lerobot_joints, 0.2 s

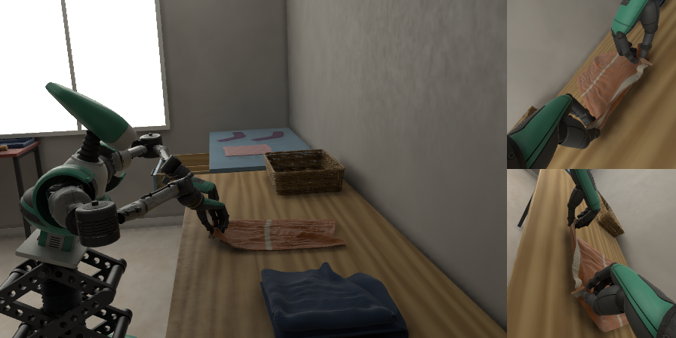R joints 115 66 -94 128 72 -48 13, 521 -108 828, 23 -2 -97, 58 81 12, 0, tips 23 45 122, 22 64 127, 4 54 124, -12 51 122, -28 54 109. L joints 117 61 -98 138 45 -65 65, 507 100 828, 23 0 -97, -90 38 -21, 0, tips 17 -38 125, 22 -50 126, 8 -49 126, -12 -47 122, -28 -49 109. Torso joints 102. Base. Camera 543 -1582 1393, 7 97 -24, 100 -9 -4
{"right_j1.pos": 114.5, "right_j2.pos": 65.7, "right_j3.pos": -93.8, "right_j4.pos": 128.5, "right_j5.pos": 72.1, "right_j6.pos": -47.8, "right_j7.pos": 12.8, "right_grip.pos": 0, "right_thumb_x.pos": 23.1, "right_thumb_y.pos": 45.5, "right_thumb_z.pos": 122.5, "right_index_x.pos": 22.5, "right_index_y.pos": 64.2, "right_index_z.pos": 126.9, "right_middle_x.pos": 4.1, "right_middle_y.pos": 54.1, "right_middle_z.pos": 124.1, "right_ring_x.pos": -12.4, "right_ring_y.pos": 51.5, "right_ring_z.pos": 121.9, "right_little_x.pos": -27.6, "right_little_y.pos": 53.7, "right_little_z.pos": 109.3, "left_j1.pos": 117.4, "left_j2.pos": 61.5, "left_j3.pos": -98.3, "left_j4.pos": 138.3, "left_j5.pos": 45.1, "left_j6.pos": -64.6, "left_j7.pos": 65.1, "left_grip.pos": 0, "left_thumb_x.pos": 16.7, "left_thumb_y.pos": -38.2, "left_thumb_z.pos": 124.7, "left_index_x.pos": 21.6, "left_index_y.pos": -50.0, "left_index_z.pos": 125.6, "left_middle_x.pos": 7.9, "left_middle_y.pos": -48.6, "left_middle_z.pos": 125.8, "left_ring_x.pos": -12.4, "left_ring_y.pos": -46.7, "left_ring_z.pos": 122.0, "left_little_x.pos": -27.6, "left_little_y.pos": -48.7, "left_little_z.pos": 108.7, "t1.pos": 102.1, "forward.pos": 0.0, "left.pos": 0.0, "turn_left.pos": 0.0}

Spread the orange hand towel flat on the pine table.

{"right_j1.pos": 113.7, "right_j2.pos": 66.0, "right_j3.pos": -94.3, "right_j4.pos": 129.3, "right_j5.pos": 72.2, "right_j6.pos": -48.2, "right_j7.pos": 13.3, "right_grip.pos": 0, "right_thumb_x.pos": 19.5, "right_thumb_y.pos": 70.7, "right_thumb_z.pos": 108.6, "right_index_x.pos": 19.6, "right_index_y.pos": 39.9, "right_index_z.pos": 117.8, "right_middle_x.pos": 5.0, "right_middle_y.pos": 48.0, "right_middle_z.pos": 121.3, "right_ring_x.pos": -12.4, "right_ring_y.pos": 51.9, "right_ring_z.pos": 121.9, "right_little_x.pos": -27.5, "right_little_y.pos": 53.7, "right_little_z.pos": 109.3, "left_j1.pos": 116.7, "left_j2.pos": 62.1, "left_j3.pos": -98.6, "left_j4.pos": 138.8, "left_j5.pos": 46.7, "left_j6.pos": -64.1, "left_j7.pos": 63.9, "left_grip.pos": 0, "left_thumb_x.pos": 19.8, "left_thumb_y.pos": -72.9, "left_thumb_z.pos": 107.2, "left_index_x.pos": 18.6, "left_index_y.pos": -29.0, "left_index_z.pos": 115.2, "left_middle_x.pos": 5.1, "left_middle_y.pos": -38.4, "left_middle_z.pos": 120.2, "left_ring_x.pos": -12.4, "left_ring_y.pos": -46.8, "left_ring_z.pos": 122.1, "left_little_x.pos": -27.7, "left_little_y.pos": -48.8, "left_little_z.pos": 108.7, "t1.pos": 102.1, "forward.pos": -0.1, "left.pos": 0.0, "turn_left.pos": 0.0}
